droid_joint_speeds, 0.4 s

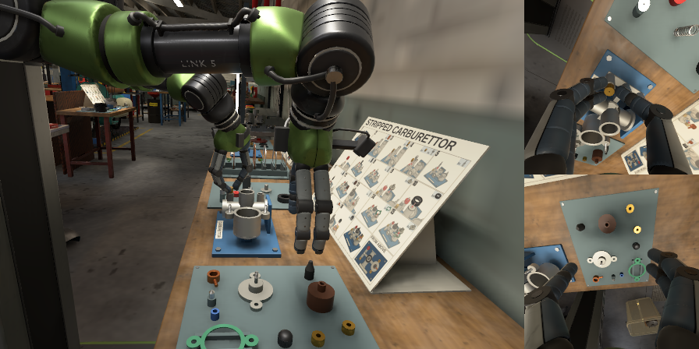R joints 14 4 89 40 -101 81, 480 -247 147, 0 0 -100, 0 -100 0, 99, tips 0 -59 145, 12 57 147, -12 57 147. L joints -38 -12 96 -39 -71 -103, 373 74 89, 0 -1 -100, 87 50 -1, 10, tips 0 13 145, 12 -14 146, -12 -14 146. Torso joints 826. Base. Camera 388 -641 331, 8 96 -28, 100 -7 6

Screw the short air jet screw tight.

[0.00, 0.00, 0.00, 0.00, 0.00, 0.00, 0.21, 0.000, 0.000, 0.000, 0.000, 0.000, 0.000, 0.000, 0.000, 0.000, 0.07, 0.36, -0.36, 0.27, -1.25, 1.58, 0.96, 0.000, -0.009, 0.000, 0.000, 0.010, 0.000, 0.000, 0.006, 0.003, 0.000, 0.000, 0.000, 0.000]
